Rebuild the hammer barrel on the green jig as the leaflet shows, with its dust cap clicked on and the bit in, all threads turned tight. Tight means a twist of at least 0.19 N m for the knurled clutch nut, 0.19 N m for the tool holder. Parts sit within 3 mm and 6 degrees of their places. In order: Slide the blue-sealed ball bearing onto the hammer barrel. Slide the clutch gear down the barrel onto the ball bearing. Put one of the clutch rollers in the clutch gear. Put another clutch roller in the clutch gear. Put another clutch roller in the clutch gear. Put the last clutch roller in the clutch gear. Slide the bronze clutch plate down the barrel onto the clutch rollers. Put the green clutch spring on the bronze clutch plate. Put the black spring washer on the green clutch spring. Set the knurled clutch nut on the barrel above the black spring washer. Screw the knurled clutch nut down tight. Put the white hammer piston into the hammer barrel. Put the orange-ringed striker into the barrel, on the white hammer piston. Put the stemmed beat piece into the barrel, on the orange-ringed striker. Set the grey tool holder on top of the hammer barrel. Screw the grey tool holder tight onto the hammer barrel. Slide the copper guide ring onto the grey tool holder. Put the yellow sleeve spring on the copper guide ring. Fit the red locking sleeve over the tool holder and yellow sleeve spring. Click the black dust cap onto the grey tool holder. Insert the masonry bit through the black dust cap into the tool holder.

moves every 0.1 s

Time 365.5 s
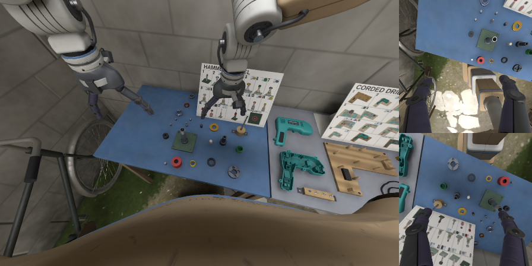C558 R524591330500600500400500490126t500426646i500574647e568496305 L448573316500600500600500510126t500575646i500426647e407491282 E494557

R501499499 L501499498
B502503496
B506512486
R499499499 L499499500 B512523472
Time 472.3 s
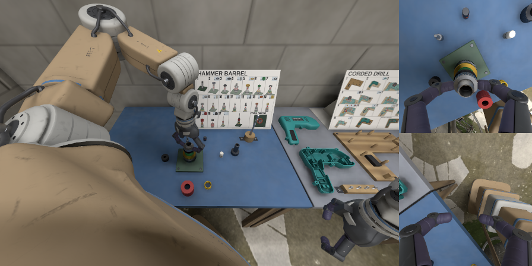C548 R586608263500600500441500419046t500468630i500531631e612514223 L492609331500600500582500443035t500526630i500475630e447517350 E543548

L499499499501561500500
L499499499500561500500
L499499499500561501500t500491496i500513494e503498500
L499499499500560501500t500497499i500505499
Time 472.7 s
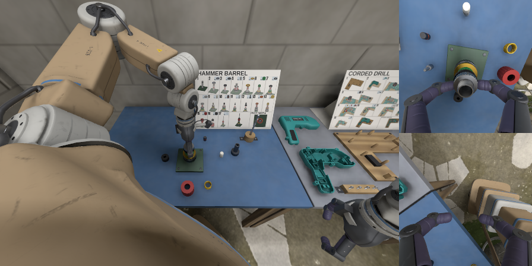C548 R586608263500600500441500419046t500468630i500531631e612514223 L492609331500600500507500400035t500526630i500475630e447517350 E543548

L499499499501557500500t500501500i500499500
L499499498500535500500t500504500i500497500
L499499498500510500500t500505501i500496500
L500498499500479500500t500504500
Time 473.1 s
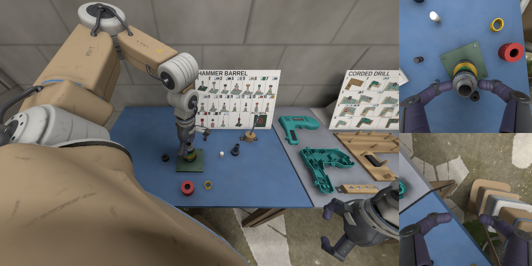C548 R586608263500600500441500419046t500468630i500531631e612514223 L491609331500600500471500404043t500530630i500471631e447517350 E543548

L500498499500455500500e500498500
L500498499500444500500
L500498498501442500500
L500499498501442500500
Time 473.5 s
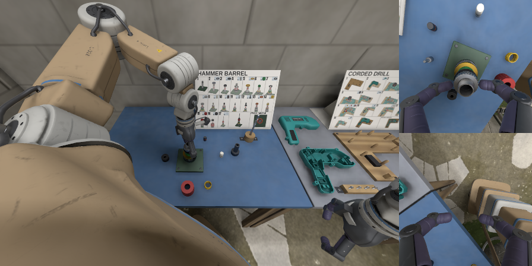C548 R586608263500600500441500419046t500468630i500531631e612514223 L491609331500600500549500413045t500531630i500470631e447517350 E543548

L500499499500442500500e501500500
L501498499500443499500
L500498498500443500500
L499499498500444500500e502500500
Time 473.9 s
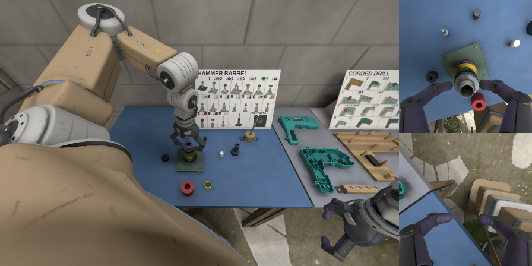C548 R586608263500600500441500419046t500468630i500531631e612514223 L491609331500600500598500479045t500531630i500470631e447517350 E543548

L500499499500443500500
L500498499500442500500
L500498498500442500500
L500498498500443500500e503498499
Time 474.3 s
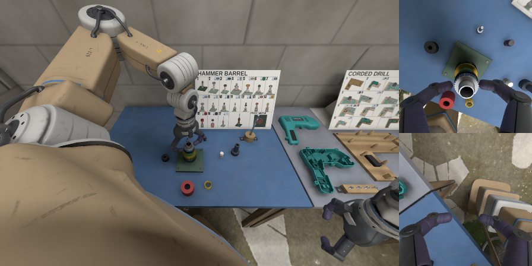C548 R586608263500600500441500419046t500468630i500531631e612514223 L491609331500600500581500559045t500531630i500470631e447518350 E543548

L500499499500442500500
L500499499500442500500
L500499498500443500500t500493500i500505500
L500498498500443500500e504499499
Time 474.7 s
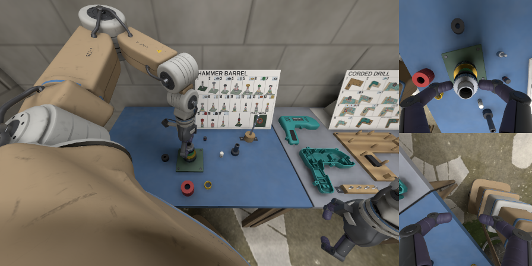C548 R586608263500600500441500419046t500468630i500531631e612514223 L491609331500600500510500600040t500528630i500472631e447518350 E543548

L500498499500446500500i500505500
L500498499500465500500t500501500i500501500
L500499498500491500500t500497498i500508496
L500499498500520500500t500492496i500515493
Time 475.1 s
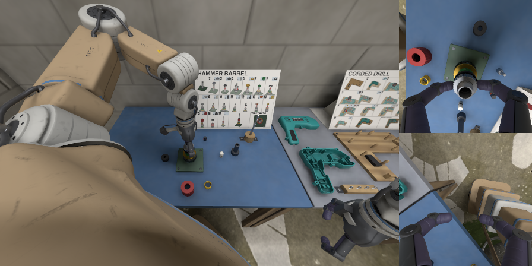C548 R586608263500600500441500419046t500468630i500531631e612514223 L491609331500600500471500596037t500527630i500473631e447517350 E543548

L500499499500543500500t500489495i500519491
L500499499500553500500i500517492e503499499
L500498499500555500500t500488496i500518492
L500498498500554500500
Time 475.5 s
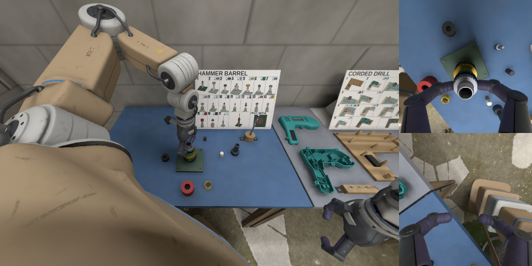C548 R586608263500600500441500419046t500468630i500531631e612514223 L491609331500600500549500587034t500526629i500475630e447517350 E543548

L500498498501555500500
L500499498501555500500e502498500
L499499497500556500500
L499498497500555501500
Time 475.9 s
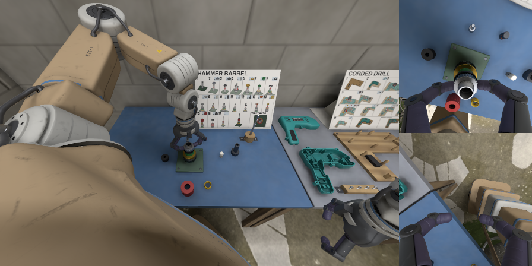C548 R586608263500600500441500419046t500468630i500531631e612514223 L492609331501600500597499525034t500526630i500476630e447517350 E543548

L499499497500555501500
L499499497500556501500e501499501
L498499497500555500500
L498499497500554500500
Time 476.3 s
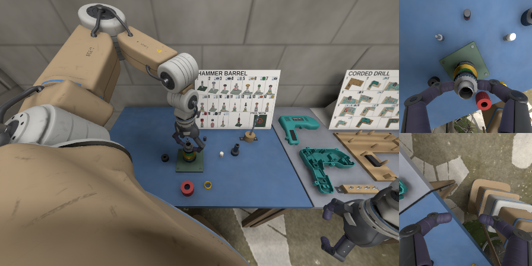C548 R586608263500600500441500419046t500468630i500531631e612514222 L492609331501600500584499446034t500526630i500476630e447517350 E543548

L498499497500554501500e503498500
L497499497501555501500
L497498498501556501500
L498498498500557500500
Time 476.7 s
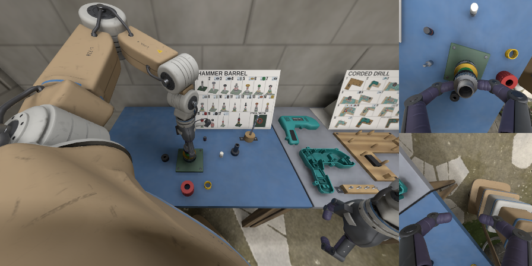C548 R586608263500600500441500419046t500468630i500531631e612514223 L491609331500600500521500402034t500526630i500475630e447517350 E543548

L499499499500554500500e500499500
L501498499500541500500
L504498498500525500500
L506498497500514499500
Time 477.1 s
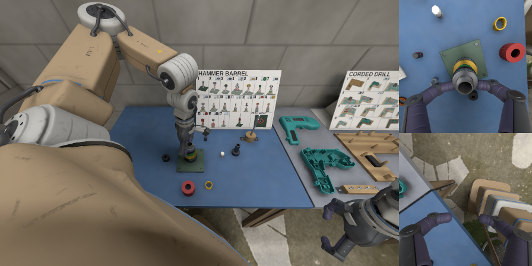C548 R587608263500600500441500419046t500468630i500531631e613514222 L491610331500600499470499405032t500524630i500476630e448517350 E543548

L505498497500508500500
hold
L504498497
hold
hold
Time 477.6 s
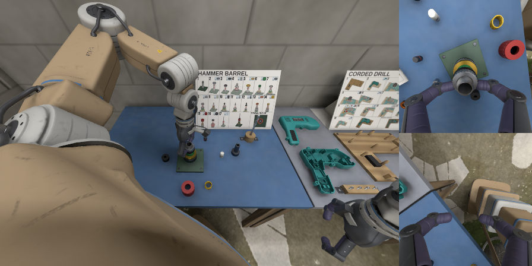C548 R587608263500600500441500419046t500468630i500531631e613514222 L491610331499600499466499406032t500524630i500476630e448517350 E543548

L500498498
hold
hold
hold
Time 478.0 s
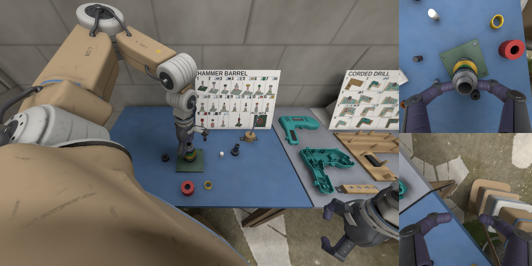C548 R587608263500600500441500419046t500468630i500531631e612514222 L490610331499600499466499406032t500524630i500476630e446517350 E543548

L500498498
hold
hold
L500498498
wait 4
Lt500492496i500514495
Lt500497499i500506499
Lt500501500i500499500
Lt500503500i500497500
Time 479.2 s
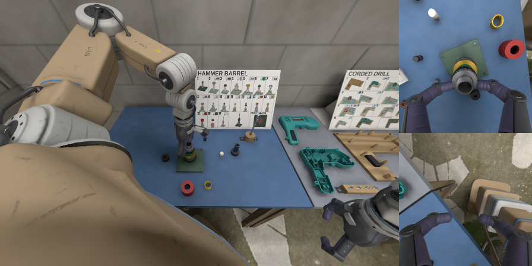C548 R586608263500600500441500419046t500468630i500531631e612514223 L490609331500600499466499406033t500524630i500475630e446517350 E543548

Lt500505500i500496500
L500499499t500506500i500495500
hold
Li500498500
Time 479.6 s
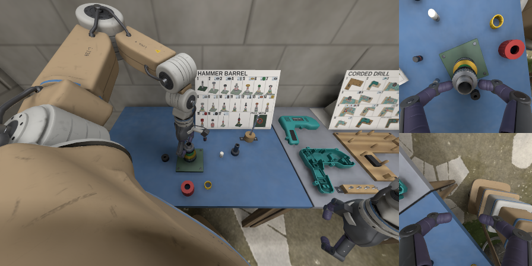C548 R586608263500600500441500419046t500468630i500531631e612514223 L490610332500600499466499406044t500530630i500470630e446517350 E543548

hold
hold
L500499498500498500500
L503498497501480500500
L505497497501459500500
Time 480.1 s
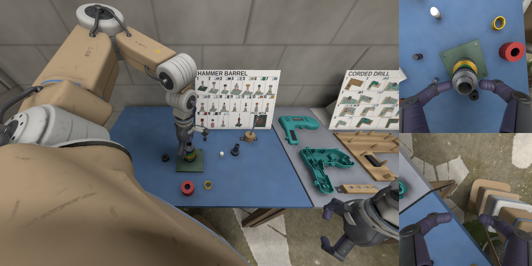C548 R586608263500600500441500419046t500468630i500531631e612514223 L490610331500600499470499405046t500531630i500469630e447517350 E543548

L504498497500448499500
L502498498500445499500e501499500
L500498499500444500500
L500498499500445500500t500497500i500505500
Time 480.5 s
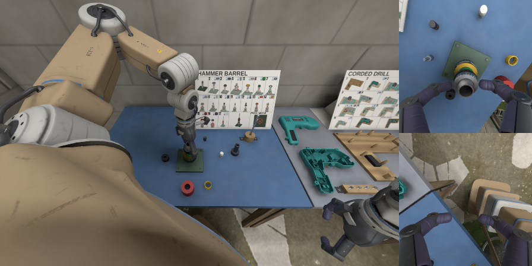C548 R586608263500600500441500419046t500468630i500531631e612514223 L492609331500600500553500415046t500531630i500469630e447517350 E543548

L500499498500445500500t500490500i500510500
L500499498500448500500t500493500i500505500e501499500
L499499499500466500500t500500499i500505500
L499498499501486500500t500497498i500507497
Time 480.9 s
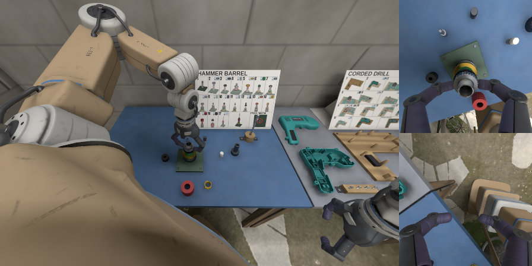C548 R586608263500600500441500419046t500468630i500531631e612514223 L492609331500600499595500468037t500528631i500474631e447517350 E543548

L499499500t500491495i500515493
L500499499500500500500t500485493i500520489
L500498499
L500498499500502500500t500484494i500520490
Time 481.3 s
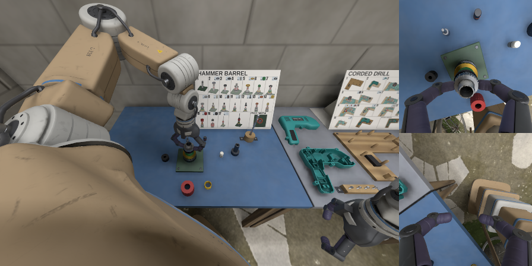C548 R586608263500600500441500419046t500468630i500531631e612514223 L491609331500600500596500470035t500527629i500476630e447517350 E543548

L500498499500518500500t500485494
L499498499500538500500
L500498500501548500500
L501498501501551499500e501497499
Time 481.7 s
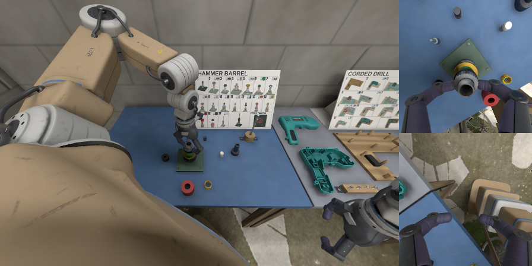C548 R586608263500600500441500419046t500468630i500531631e612514223 L492609331500600500574500433034t500526630i500476630e448518350 E543548

L500499499500552500500
L499499498500552500500
L501498499500551500500
L500498498500550500500
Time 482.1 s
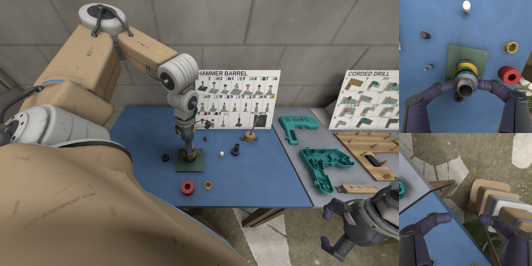C548 R586608263500600500441500419046t500468630i500531631e612514223 L491610331500600500509500400033t500526630i500476630e448517350 E543548

L502498498500538500500
L505498498500526500500e504496500
L507497497499515499500
L508497496500509499500
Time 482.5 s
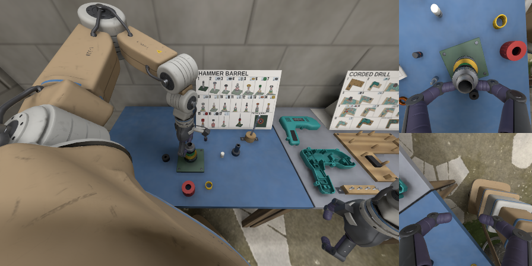C548 R587608263500600500441500419046t500468630i500531631e613514222 L490610331499600500471500404029t500523629i500478629e448517349 E543548

hold
hold
L501498498500500500500
hold
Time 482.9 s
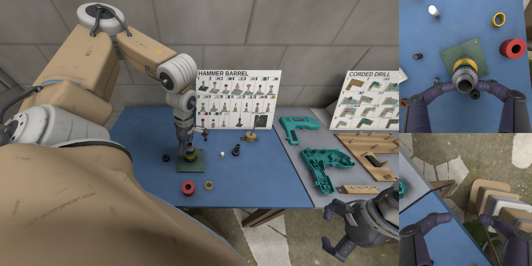C548 R587608263500600500441500419046t500468630i500531631e614514222 L490610331500600500467500406029t500523629i500478629e447517349 E543548

hold
hold
L499499499500500500500
hold
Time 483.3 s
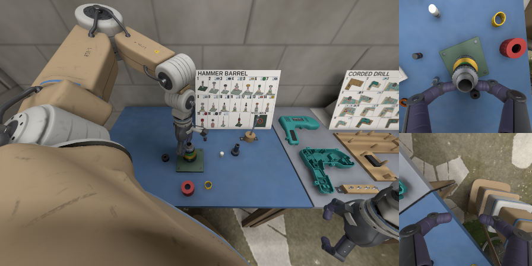C548 R587608263500600500441500419046t500468630i500531631e612514222 L489610332499600500468500405027t500522628i500479629e445517350 E543548

Lt500487495i500520491
hold
hold
hold
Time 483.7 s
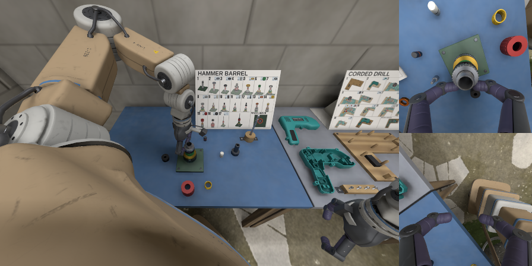C548 R587608263500600500441500419046t500468630i500531631e612514223 L488610332499600500467500405021t500519628i500483628e445518350 E543548

Lt500488495i500518492
hold
L506497496500500499500t500494497i500510496
L512497493500501499500t500501500i500500499
L514497492500502499500t500503500i500498500
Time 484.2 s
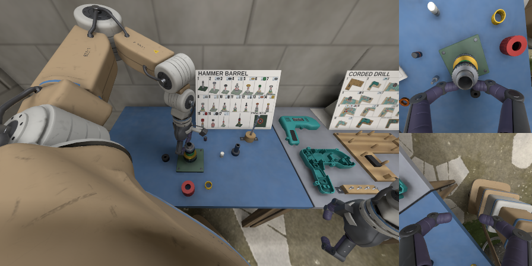C548 R587608263500600500441500419046t500468630i500531631e613514222 L489610332499600500466500406021t500519629i500482629e446517350 E543548

Lt500505500i500497499
L512497494t500510500i500491500
Lt500512502i500491500
Lt500511502i500491500
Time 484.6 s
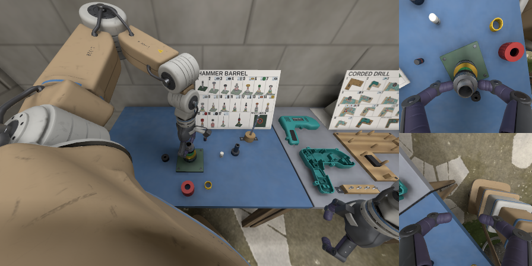C548 R587609263500600500441500419046t500468630i500531631e612514222 L492609331500600500465500406042t500530630i500471630e448517350 E543548

Lt500505500
Lt500499499i500499500
hold
hold
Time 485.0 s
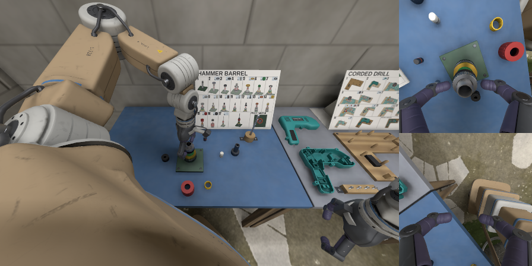C548 R586608263500600500441500419046t500468630i500531631e612514223 L491609331500600500465500406051t500534630i500467630e448517350 E543548

Lt500499500
Lt500499500
hold
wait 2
L502492499500498500500t500490500i500511500
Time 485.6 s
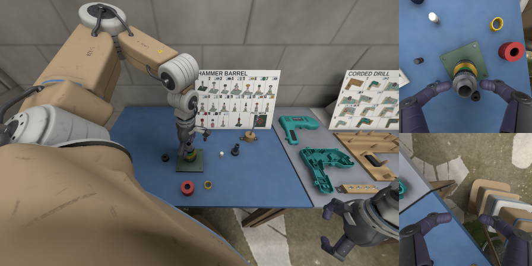C548 R586608263500600500441500419046t500468630i500531631e612514223 L491609331500600500465500406049t500533630i500467630e448517350 E543548

L505482499500495500500t500497500i500506499
L516485501500484500500t500498500i500504501
L533501504500468500500t500501500i500504501
L545518506500455500500i500504501
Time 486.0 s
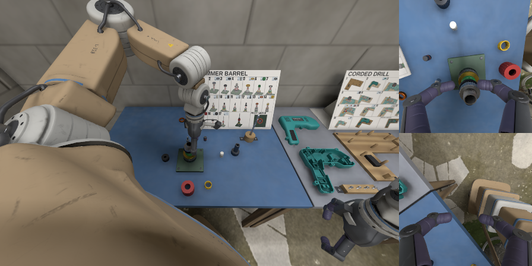C548 R586608263500600500441500419046t500468630i500531631e612514223 L502607333500600499499499400037t500528630i500475631e454515350 E543548

L550528506500451500500i500502500e552517499
L549531506501451499500t500493498i500509496
L546530505501454499500t500495500i500502500
L539525504501460499500t500495500
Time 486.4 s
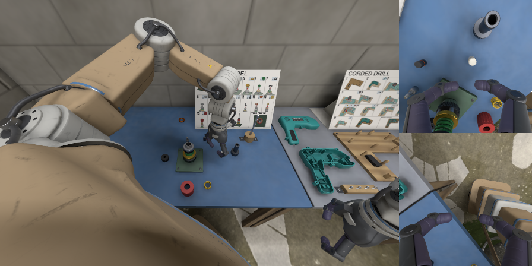C548 R586608263500600500441500419046t500468630i500531631e612514223 L519619335499600499557500418027t500524629i500481629e474523348 E543548

L528518503501471499500t500498499i500504499
L516510502501483498500t500493496i500512494
L506504500501493499500t500500501i500499500
L501500499501498499500t500501502i500495502
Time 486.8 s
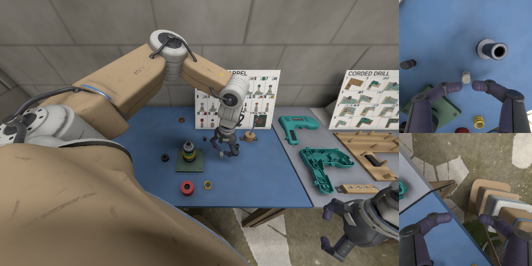C548 R586608263500600500441500419046t500468630i500531631e612514223 L528625336499600500579500438018t500520628i500485628e481529346 E543548

hold
hold
hold
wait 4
L499505499
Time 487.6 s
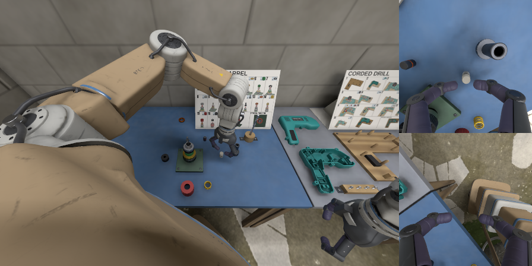C548 R586608263500600500441500419046t500468630i500531631e612514223 L528624336500600500578500438027t500522630i500479630e481529346 E543548

L499511499t500493500i500504501
L500512498
L500509499i500505500
L499504499t500497500i500505500
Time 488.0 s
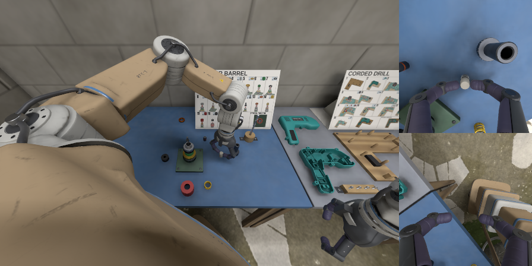C548 R586608263500600500441500419046t500468630i500531631e612514223 L528629336500600500578500438017t500515630i500482631e482532346 E543548

Li500505500
Lt500502499i500502499
L499499499t500500498i500505497
Lt500497497i500508495
